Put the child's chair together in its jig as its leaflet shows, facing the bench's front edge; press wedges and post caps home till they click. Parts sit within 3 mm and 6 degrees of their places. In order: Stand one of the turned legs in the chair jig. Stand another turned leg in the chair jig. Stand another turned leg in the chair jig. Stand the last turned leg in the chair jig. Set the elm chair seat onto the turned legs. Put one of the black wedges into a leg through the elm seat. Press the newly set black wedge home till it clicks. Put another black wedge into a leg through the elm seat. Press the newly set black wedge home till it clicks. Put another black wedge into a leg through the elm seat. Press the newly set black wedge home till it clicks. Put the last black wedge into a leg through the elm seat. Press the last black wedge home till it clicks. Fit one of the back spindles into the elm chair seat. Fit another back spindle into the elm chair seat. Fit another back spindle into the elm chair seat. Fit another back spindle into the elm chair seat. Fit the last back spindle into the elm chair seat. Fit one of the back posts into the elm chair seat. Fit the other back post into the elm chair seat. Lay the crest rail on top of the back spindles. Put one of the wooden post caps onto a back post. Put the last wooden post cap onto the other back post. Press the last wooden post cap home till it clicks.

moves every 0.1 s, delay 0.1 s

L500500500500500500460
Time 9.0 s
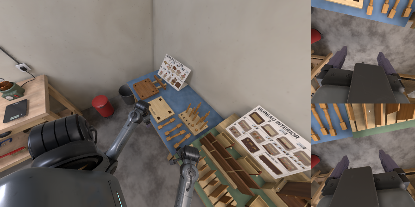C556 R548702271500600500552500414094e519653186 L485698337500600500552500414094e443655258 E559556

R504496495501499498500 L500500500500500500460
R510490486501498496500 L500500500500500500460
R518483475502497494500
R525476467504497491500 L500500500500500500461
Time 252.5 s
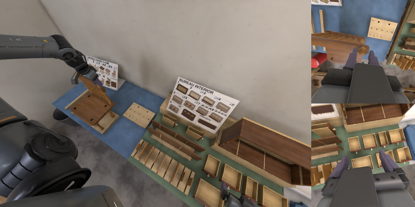C557 R595657231545580540581483444094e515654152 L410635375509598515586500449036e383531301 E546557

L512502491
L504506497
L501507499
L501508498
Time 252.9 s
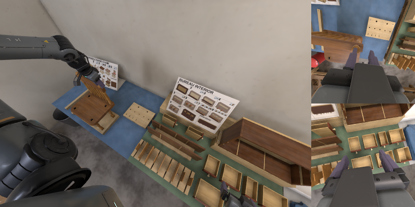C557 R595657231545580540581483444094e515654152 L414636372509598515586500449036e383530300 E546557

L501511496
L501513495
L501513495
L500511495
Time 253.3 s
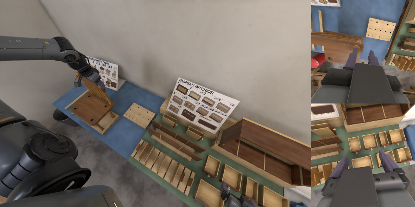C557 R595657232545580540581483444094e515654152 L415636372509598517586501449036e382530300 E546557

L500504496
L500497498
L500496500
hold
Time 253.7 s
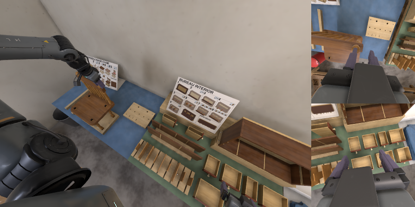C557 R595657231545580540581482444094e514654152 L415635371509598515586500449036e382530300 E546557

hold
hold
L493493493
L485486484
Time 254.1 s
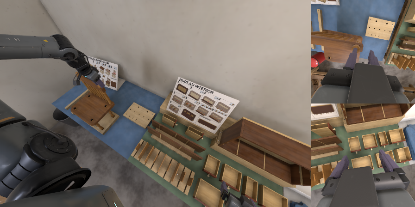C557 R595656231545580540581483444094e514654152 L414635371509598515586500449036e382530300 E546557

L473487472
L466491465e492480461
L470494469e495484467
L480497479
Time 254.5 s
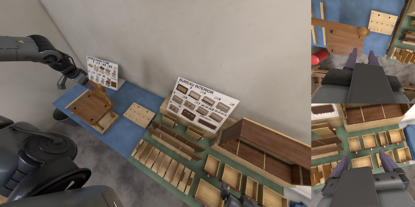C557 R595657231545580540581483444094e514654152 L402629359509598515586500449036e379522287 E546557

L491499490
hold
hold
hold
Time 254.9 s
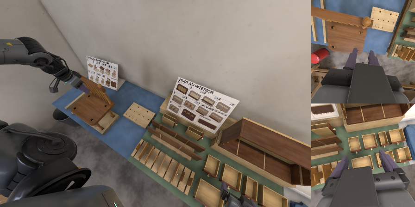C557 R595657231545580540581483444094e514654152 L399629355509598515586500449036e378520281 E546557

hold
hold
hold
hold
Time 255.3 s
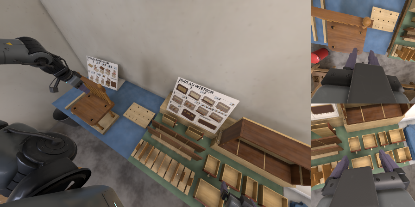C557 R595657231545580540581483444094e514654152 L399629355509598515586500449036e379520281 E546557

hold
hold
hold
hold
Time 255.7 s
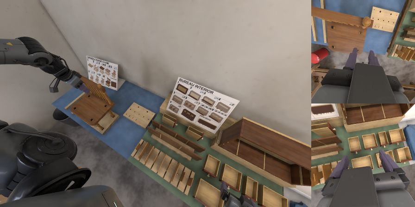C557 R595657231545580540581483444094e514654152 L399629355509598515586500449036e379520281 E546557

done
